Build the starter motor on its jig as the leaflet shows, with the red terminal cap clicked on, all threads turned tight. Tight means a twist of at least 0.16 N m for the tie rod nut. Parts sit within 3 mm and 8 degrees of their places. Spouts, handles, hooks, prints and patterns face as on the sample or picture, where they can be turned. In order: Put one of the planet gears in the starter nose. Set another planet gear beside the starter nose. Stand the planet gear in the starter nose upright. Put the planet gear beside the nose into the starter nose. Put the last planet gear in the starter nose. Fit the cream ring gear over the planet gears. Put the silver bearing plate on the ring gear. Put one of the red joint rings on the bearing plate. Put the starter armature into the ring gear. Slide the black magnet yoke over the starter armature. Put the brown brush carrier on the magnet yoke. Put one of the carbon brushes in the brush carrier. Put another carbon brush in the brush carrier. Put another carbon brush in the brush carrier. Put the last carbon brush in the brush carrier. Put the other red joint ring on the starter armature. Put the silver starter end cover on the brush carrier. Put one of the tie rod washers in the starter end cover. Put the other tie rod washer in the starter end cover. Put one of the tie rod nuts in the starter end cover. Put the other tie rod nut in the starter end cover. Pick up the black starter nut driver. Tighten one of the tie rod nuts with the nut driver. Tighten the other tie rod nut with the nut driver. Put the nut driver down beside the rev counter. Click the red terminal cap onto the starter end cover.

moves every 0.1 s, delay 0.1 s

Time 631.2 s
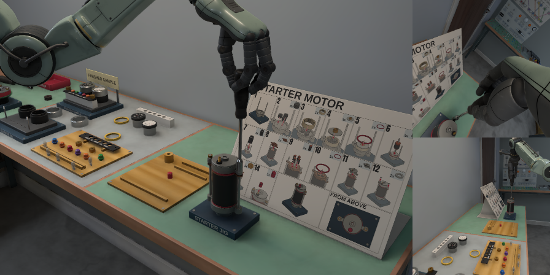C525 R515567445500600500591500459026t518541648i527582650m505589650r483565644e414556445

R496500497501458500500
R496500497501458500500
R496500496501459500500
R497500495501459500500
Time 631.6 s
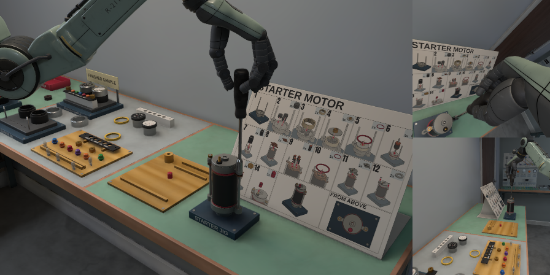C525 R513567444500600499599501513026t518541648i527582650m505589650r483565644e413558438

R497500495501458500500
R498500495501457501500
R499500494501457501500
R500500494501459501500
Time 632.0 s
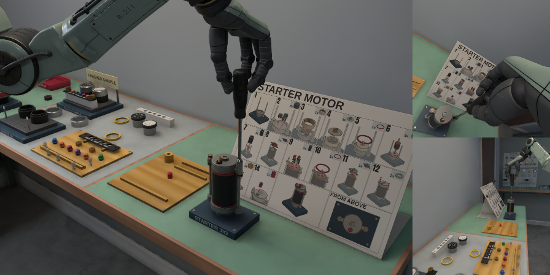C525 R512567442500600499565501576026t518541648i527582650m505589650r483565644e421550427

R500499495501462501500
R501499495501464501500
R501499496501468500500
R501499497501473500500
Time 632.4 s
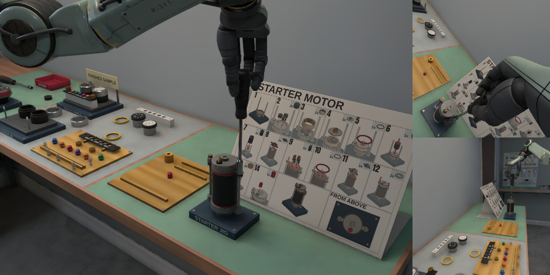C525 R512567440500600500522500598026t518541648i527582650m505589650r483565644e430539423

R501499498500482500500
R500499499500492500500
R499500500
hold
